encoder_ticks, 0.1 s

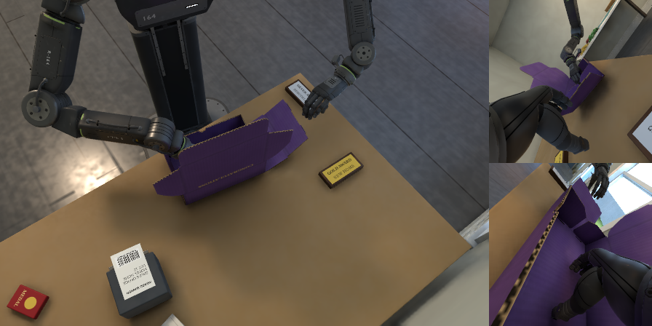R joints 37 38 -67 106 48 -48 -19, 448 -49 14, 21 -4 -98, 26 96 2, 69, tips 11 -2 104, 15 78 106, 3 80 105, -11 81 102, -23 81 90. L joints 17 77 -46 94 151 -49 -119, 422 310 83, 31 -38 -88, -10 90 -42, 62, tips 13 -3 105, 17 -76 106, 4 -79 105, -11 -80 102, -23 -80 90. Torso joints 736. Base. Camera 970 -151 1038, -43 19 -88, 38 92 1
2467,2486,1289,3256,2593,1503,1835,69,11,-2,104,15,78,106,3,80,105,-11,81,102,-23,81,90,2241,2926,1527,3121,3766,1492,700,62,13,-3,105,17,-76,106,4,-79,105,-11,-80,102,-23,-80,90,736,0,0,2048

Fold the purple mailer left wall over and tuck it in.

2466,2477,1282,3239,2588,1499,1833,69,13,-1,104,18,80,106,3,80,105,-11,81,102,-23,81,89,2260,2901,1519,3097,3743,1462,718,43,13,-16,105,17,-69,105,4,-67,105,-11,-69,102,-23,-71,92,735,0,0,2048
